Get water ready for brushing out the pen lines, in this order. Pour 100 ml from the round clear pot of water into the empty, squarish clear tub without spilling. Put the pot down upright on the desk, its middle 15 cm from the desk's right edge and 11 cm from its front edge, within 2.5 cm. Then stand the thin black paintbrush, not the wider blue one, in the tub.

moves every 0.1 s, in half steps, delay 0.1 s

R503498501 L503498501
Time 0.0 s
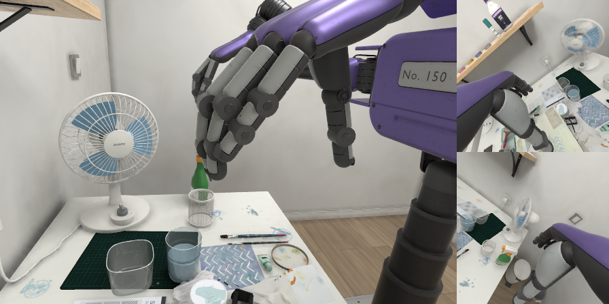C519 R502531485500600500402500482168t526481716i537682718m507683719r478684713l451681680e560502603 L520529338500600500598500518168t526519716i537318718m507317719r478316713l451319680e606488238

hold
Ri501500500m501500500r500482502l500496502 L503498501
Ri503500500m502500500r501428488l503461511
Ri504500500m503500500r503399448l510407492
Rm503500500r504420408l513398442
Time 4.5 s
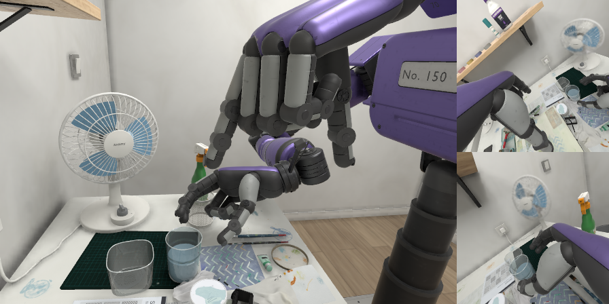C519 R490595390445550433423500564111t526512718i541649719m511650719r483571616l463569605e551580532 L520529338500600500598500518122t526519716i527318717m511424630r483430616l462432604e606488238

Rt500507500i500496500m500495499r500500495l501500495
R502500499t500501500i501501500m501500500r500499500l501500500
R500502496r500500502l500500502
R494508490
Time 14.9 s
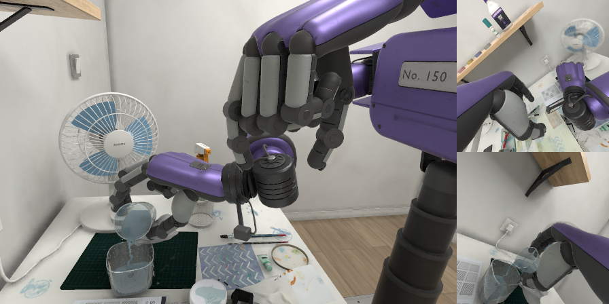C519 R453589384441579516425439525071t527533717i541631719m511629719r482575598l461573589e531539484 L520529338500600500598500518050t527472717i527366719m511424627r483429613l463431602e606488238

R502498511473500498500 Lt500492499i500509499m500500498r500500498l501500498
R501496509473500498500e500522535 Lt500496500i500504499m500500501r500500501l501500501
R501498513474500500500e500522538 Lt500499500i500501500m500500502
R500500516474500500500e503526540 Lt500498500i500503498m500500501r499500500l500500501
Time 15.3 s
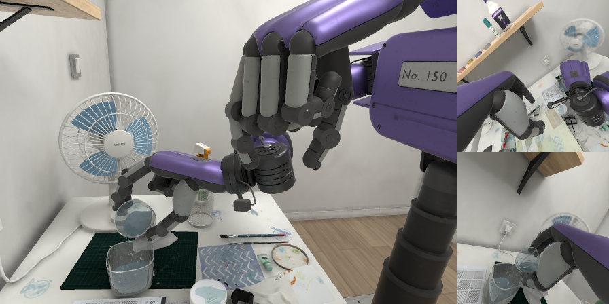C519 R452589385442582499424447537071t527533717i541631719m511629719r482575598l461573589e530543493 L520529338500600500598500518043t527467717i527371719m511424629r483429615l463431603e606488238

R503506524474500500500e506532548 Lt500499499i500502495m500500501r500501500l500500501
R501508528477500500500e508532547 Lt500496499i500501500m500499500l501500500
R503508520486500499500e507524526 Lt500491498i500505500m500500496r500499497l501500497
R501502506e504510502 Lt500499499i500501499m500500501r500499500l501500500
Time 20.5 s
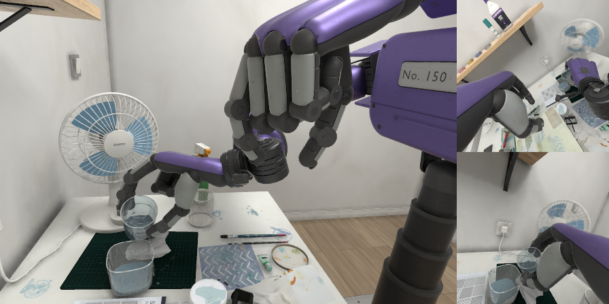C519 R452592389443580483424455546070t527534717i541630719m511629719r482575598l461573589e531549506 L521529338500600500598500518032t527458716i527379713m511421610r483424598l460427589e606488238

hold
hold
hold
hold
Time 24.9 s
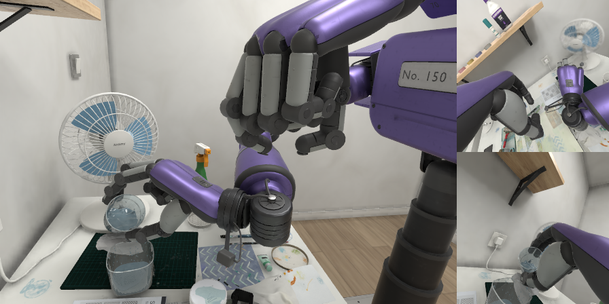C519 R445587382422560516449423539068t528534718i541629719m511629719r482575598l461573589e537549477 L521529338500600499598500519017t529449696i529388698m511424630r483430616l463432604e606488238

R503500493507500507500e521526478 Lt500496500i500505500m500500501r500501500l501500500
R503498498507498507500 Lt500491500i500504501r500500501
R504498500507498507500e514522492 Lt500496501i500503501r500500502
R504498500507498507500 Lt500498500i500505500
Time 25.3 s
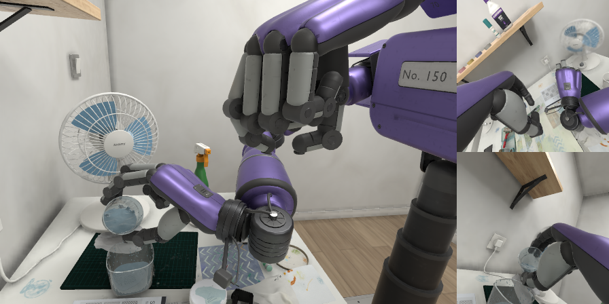C519 R445587381418554521455418534068t528534718i541629719m511629719r482575598l461573589e540552472 L521529338500600500598500518009t529444696i530393698m511424630r483430615l463432604e606488238

R505496497509498506500e516524488 Lt500498500
R505492497508498509500 Lt500497500i500502500
R506494499507498507500e517522485 Lt500496500
R504496500509500506500 Lt500500499i501503499m499500499
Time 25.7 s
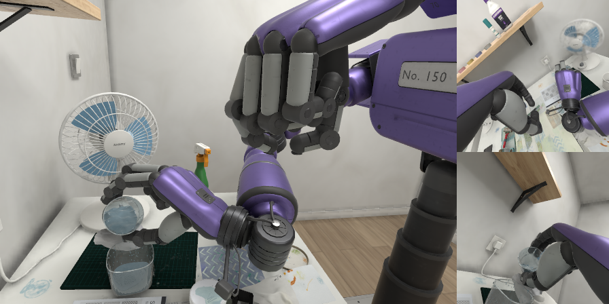C519 R445586380416548523459414528068t528534718i541629719m511629719r482575598l461573589e542556471 L521529338500600500598500518004t529441696i530396698m511424630r483430616l463432604e606488238

R503496498509500506500e518520484 Lt501498499i502505498m499500496r500500496l500500497
R503494498507498507500 Lt501500500i501501499m499499500r499500500l501500500
R504496500 Lt500497499i500501499m499500500r500500499l500500499
R504496502502500503500 Lt499499501i499498501m500500502r500500502l500500502
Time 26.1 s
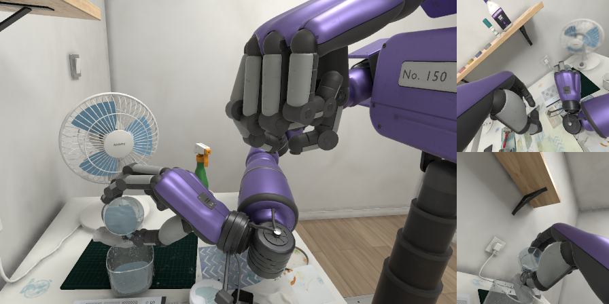C519 R445585380414543526462411523068t528534718i541629719m511629719r482575598l461573589e544559470 L521529338500600500598500518001t530439695i532399697m510424628r482430614l463432603e606488238

Lt500499501
R503498501497500499500e511514491 Lm500500501
R499500503492500495500e514524496 Li500499500
R499502506488500491500 Lm499500501
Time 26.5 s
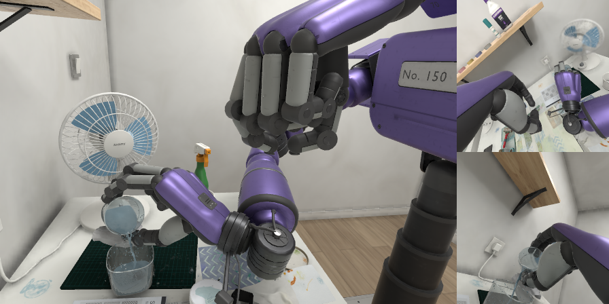C519 R445586380414544526462411524068t528534718i541629719m511629719r482575598l461573589e544560470 L521529338500600500598500518001t529438696i531398698m510424629r483430616l462432604e606488238

R499500506484500489500
R500500504484498489500
R500500504485500491500 Li501500500
R501498506486500492500e496494498
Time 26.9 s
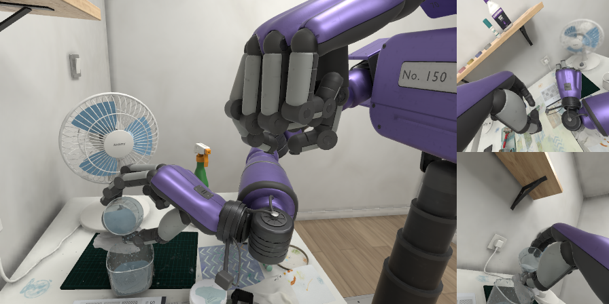C519 R445587381419555519453419535068t528534718i541629719m511629719r482575598l461573589e545562473 L521529338500600500598500518001t530438696i532397698m510424630r483430616l462432604e606488238

R502496503491500496500
Lm499500500
hold
hold
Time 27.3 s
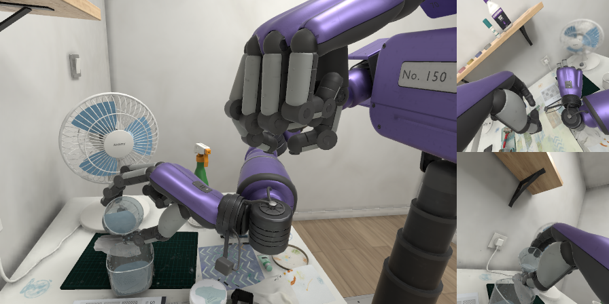C519 R445588381420558516451422539068t528534718i541629719m511629719r482575598l461573589e543561475 L521529338500600500598500518001t530438696i533397698m509424630r483430616l462432604e606488238

hold
R505494504498500497500
R509492506495500491500
R513488511490498487500 Li501500500
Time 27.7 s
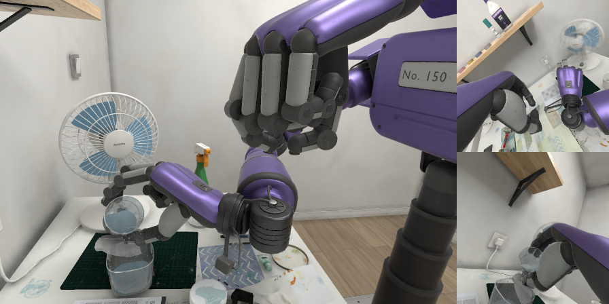C519 R445588381422560515449424540068t528534718i541629719m511629719r482575598l461573589e543561475 L521529338500600500598500518001t530438696i533397698m509424630r483430616l462432604e606488238

R519484516483496484500e487494529 Lm499500500
R522482521479496480500e485494540
R525482522476496477500e491504543
R528482523475496475500e496512543 Li499500500
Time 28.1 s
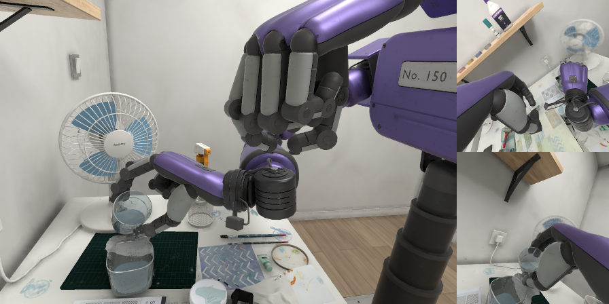C519 R450586384430572503438438548068t528534718i541629719m511629719r482575598l461573589e540561484 L521529338500600500598500518001t530438696i534397698m508424630r483430616l462432604e606488238

R528482523476496477500e500516542
R532482525476494477500e498512546
R538484528476494477500e496508554
R551484534478490476500e501516563
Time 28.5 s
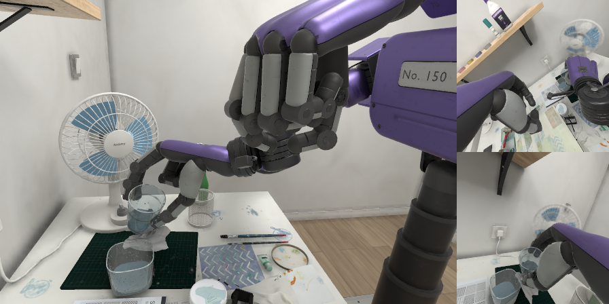C519 R457583388445582483426461555068t528534718i541629719m511629719r482575598l461573589e539564496 L521529338500600500598500518001t530438696i533397698m508424630r483430616l462432604e606488238

R562486537481486477500e510524569
R575486538486482481500e513526574 Li501500500
R586490541491478485500e516526577
R592494540495476489500e519524577
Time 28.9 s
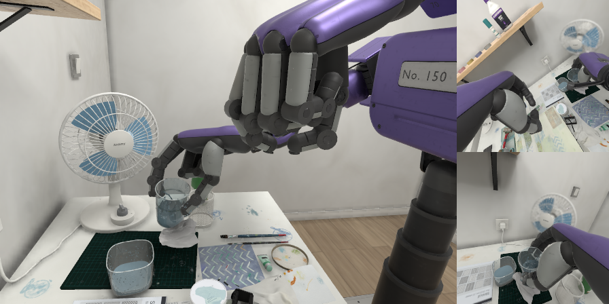C519 R473581395462585465414482548068t527534718i541629719m511629719r482575598l461573589e541569514 L521529338500600500598500518001t530438696i534397698m508424630r483430616l462432604e606488238

R594496539499474491500e520518575
R595498540502472492500e520514579 Li499500500
R593498544501472490500e523514584
R588502552499470491500e529506597
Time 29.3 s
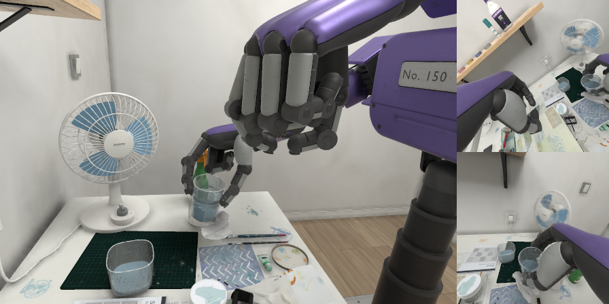C519 R495580404474586456406487530068t527534718i541629719m511629719r482575598l461573589e546573532 L521529338500600500598500518001t530438696i534397698m508424630r483430616l462432604e606488238

R583504559499468491500e535498615
R575506569499468491500e543490628
R567510574499468491500e552484635
R553512575499470491500e566488631
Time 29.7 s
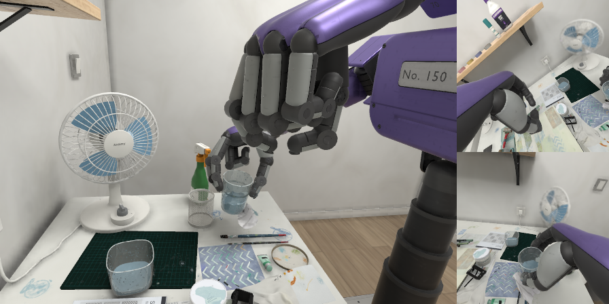C519 R513581417489587451401491508068t527534718i541629719m511629719r482575598l461573589e554574556 L521529338500600500598500518001t530438696i533397698m508424630r483430616l462432604e606488238

R542514575499472491500e569478629
R536512574498474492500e574472621
R530514576498476492500e584486606
R528514577499476494500e586484598
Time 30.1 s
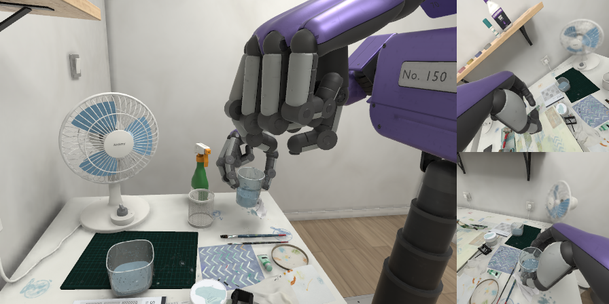C519 R523585433504586450401497486068t527534718i541629719m511629719r482575598l461573589e570569585 L521529338500600500598500518001t530438696i533397698m508424630r483430616l462432604e606488238

R526520578497476495500e581458598
R525528576497478495500e576436597 Li501500500
R519538558498486497500e556448569
R512546535499494498500e537482534
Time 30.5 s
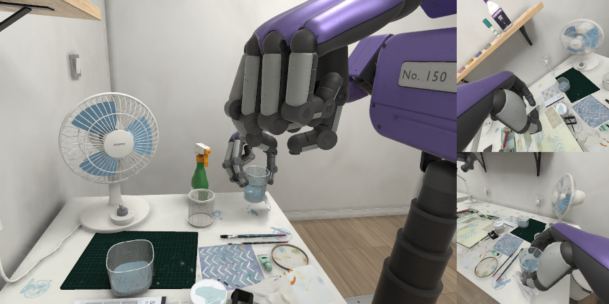C519 R530590449517585451405500467068t527534718i541629719m511629719r482575598l461573589e589559608 L521529338500600500598500518001t530438696i534397698m508424630r483430616l462432604e606488238

R506544517501498497500
R501530506 Li499500500
R504514502
hold
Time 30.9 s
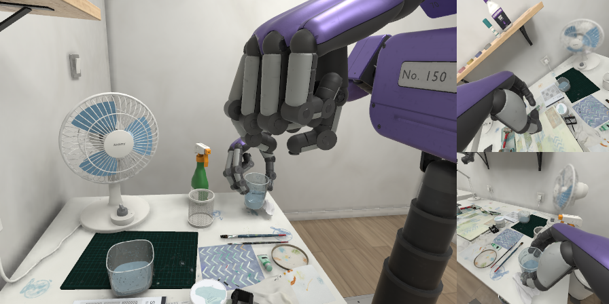C519 R531598452519585451406501465068t527535718i541629719m511629719r482575598l461573589e596555614 L520529338500600500598500518001t530438696i534397698m508424630r483430616l462432604e606488238

hold
hold
hold
hold
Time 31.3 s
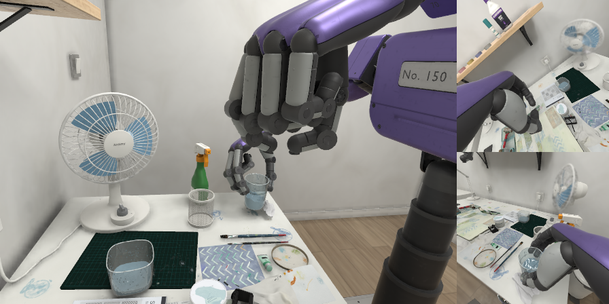C519 R531599452519585451406501466068t527535718i541629719m511629719r482575598l461573589e596556614 L521529338500600500598500518001t530438696i534397698m508424630r483430616l462432604e606488238

hold
hold
hold
hold
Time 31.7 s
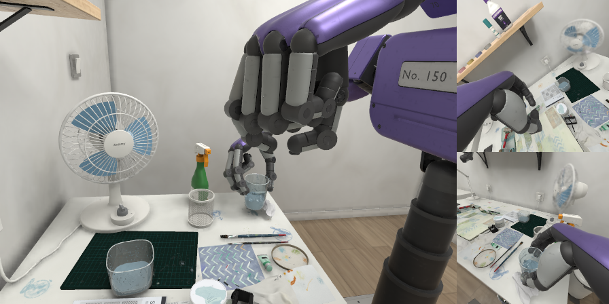C519 R531599452519585451406501466068t527535718i541629719m511629719r482575598l461573589e596556614 L521529338500600500598500518001t530438696i534397698m508424630r483430616l462432604e606488238

hold
R501508502497500502500
R499518503494500501500
R499526503494500501500
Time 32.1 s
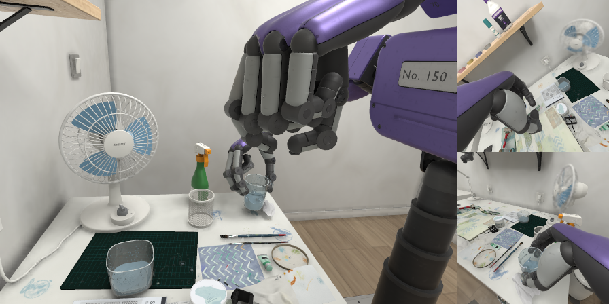C519 R531600452518585450406500465068t527535718i541629719m511629719r482575598l461573589e597556614 L521529338500600500598500518001t530438696i534397698m508424630r483430616l462432604e606488238

R499526503494500501500
R502520503
R502510503
hold
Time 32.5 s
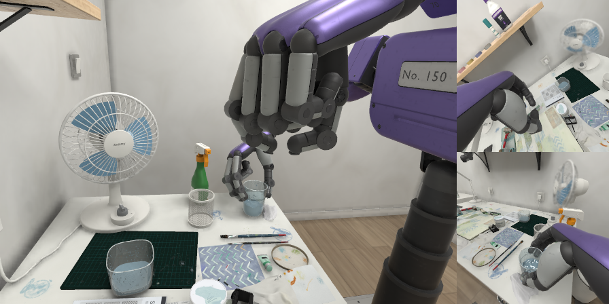C519 R530605452518583447406498465068t527535718i541629719m511629719r482575598l461573589e601556616 L521529338500600500598500518001t530438696i534397698m508424630r483430616l462432604e606488238

hold
hold
R503500501
hold
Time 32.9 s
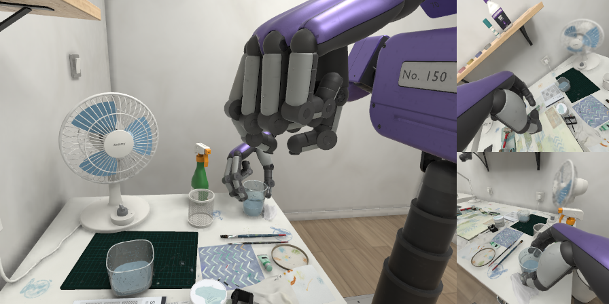C519 R530605452518583447406498465068t528535717i541629719m511629719r482575598l461573589e601557616 L521529338500600500598500518001t530438696i534397698m508424630r483430616l462432604e606488238

hold
hold
hold
hold
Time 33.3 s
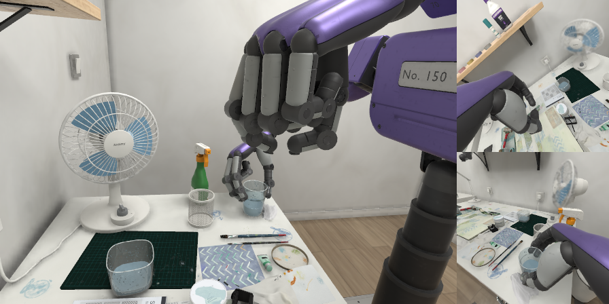C519 R530605452518583447406498465068t528535717i541629719m511629719r482575598l461573589e601557616 L521529338500600500598500518001t530438696i534397698m508424630r483430616l462432604e606488238

hold
hold
hold
hold
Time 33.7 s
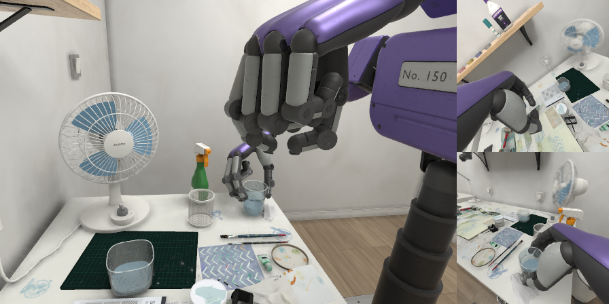C519 R530605452518583447406498465068t528535717i541629719m511629719r482575598l461573589e601557616 L521529338500600500598500518001t530438696i534397698m508424630r483430616l462432604e606488238

hold
hold
hold
hold
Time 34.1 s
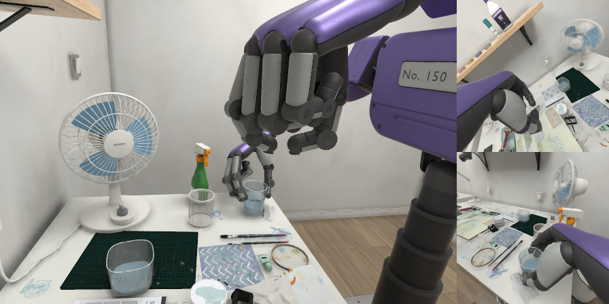C519 R530605452518583447406498465068t528535717i541629719m511629719r482575598l461573589e601557616 L521529338500600500598500518001t530438696i534397698m508424630r483430616l462432604e606488238

hold
hold
hold
hold
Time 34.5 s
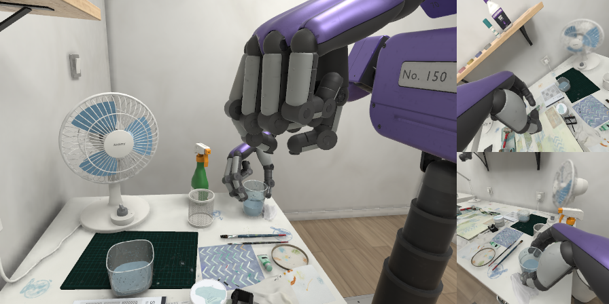C519 R530605452518583447406498465068t528535717i541629719m511629719r482575598l461573589e601557616 L521529338500600500598500518001t530438696i534397698m508424630r483430616l462432604e606488238

hold
hold
hold
hold
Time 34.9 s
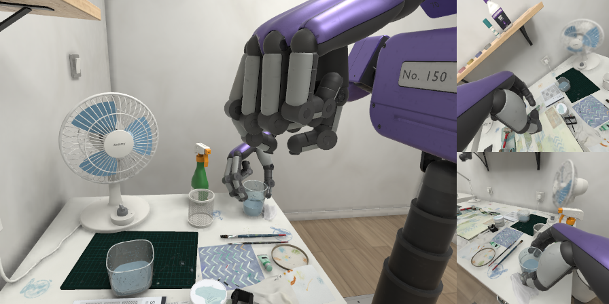C519 R530605452518583447406498465068t528535717i541629719m511629719r482575598l461573589e601557616 L521529338500600500598500518001t530438696i534397698m508424630r483430616l462432604e606488238

hold
hold
hold
hold
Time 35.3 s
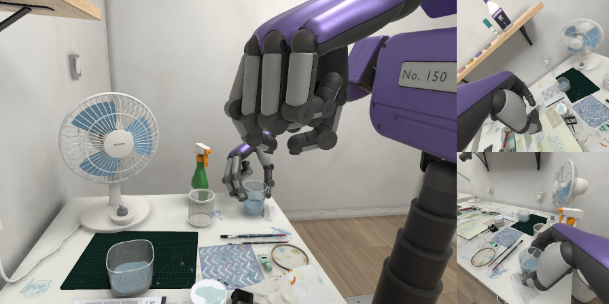C519 R530605452518583447406498465068t528535717i541629719m511629719r482575598l461573589e601557616 L521529338500600500598500518001t530438696i534397698m508424630r483430616l462432604e606488238

hold
hold
hold
R503502501
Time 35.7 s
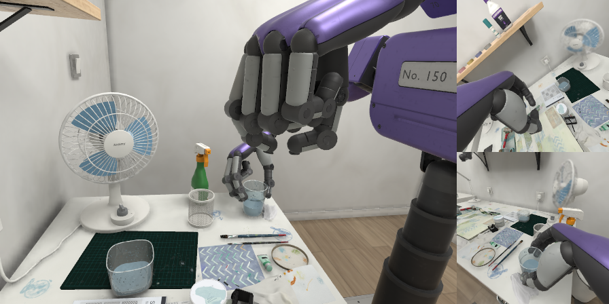C519 R530605452518583447406498465068t528535717i541629719m511629719r482575598l461573589e601557616 L521529338500600500598500518001t530438696i534397698m508424630r483430616l462432604e606488238

R503504501
R503504501
Rt499512498i500495499m500492498
R503504501t499504500i500498500m500497500
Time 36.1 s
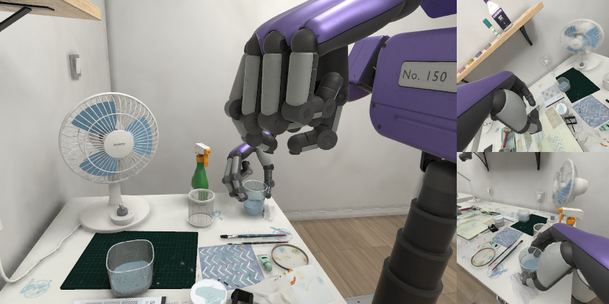C519 R530605452518583447406498465068t528535717i541629719m511629719r482575598l461573589e601557616 L521529338500600500598500518001t530438696i534397698m508424630r483430616l462432604e606488238

Rt500499500i500501500m500501500l500500501
Rt500498500i500502500m500502500l500500501
Rt500497500i500503500m500503500l501500500
Rt500496500i500504500m500504500l501500500
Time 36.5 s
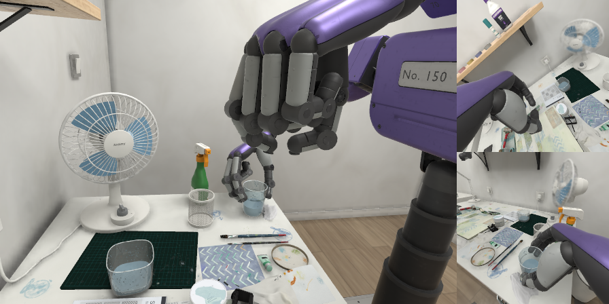C519 R530606452518583447406498465073t528532718i542631719m512632720r482575598l460573589e601557616 L521529338500600500598500518001t530438696i534397698m508424630r483430616l462432604e606488238

Rt499489500i500512500m500512500r500497507l501497506
Rt498488500i500512500m500512500r500498506l501498505
Rr500497511l502497509
Rr500499507l501499506
